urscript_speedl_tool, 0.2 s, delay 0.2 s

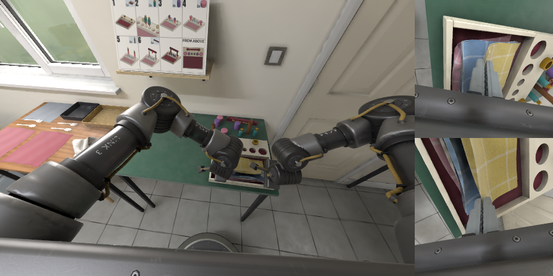R 268 606 304, 6 90 44, 14 -45 88, 2. L 68 607 334, 8 89 44, 14 -45 88, 2. Base. Head 3 49. Camera 1446, 0 75 66, 100 0 0

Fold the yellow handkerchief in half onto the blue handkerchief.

speedl(in_tool([-0.001, -0.028, -0.001, -0.02, -0.01, -0.01]), a=5) # right
rq_move(255) # right
speedl(in_tool([-0.001, -0.025, 0.000, -0.04, 0.00, 0.00]), a=5) # left
rq_move(255) # left
set_base([0.000, 0.000, 0.00])
set_head([0.00, 0.00])
